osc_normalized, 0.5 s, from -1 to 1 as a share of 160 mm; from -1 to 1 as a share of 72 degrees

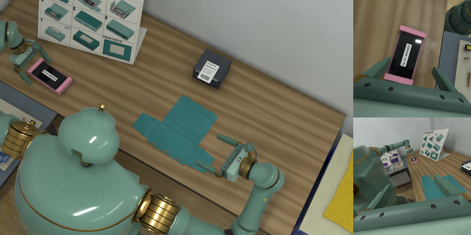R 362 -287 296, 10 95 -31, 98 -14 -11, 110. L 437 474 53, -3 -46 -89, -100 6 1, 110. Base. Camera -248 -385 1748, 41 15 -90, 46 -88 6

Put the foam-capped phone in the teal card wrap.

[0.000, 0.000, 0.000, 0.000, 0.000, 0.000, -1.00, 0.126, -0.117, 0.009, 0.022, -0.002, -0.055, -1.00, 0.000, 0.000, 0.000]
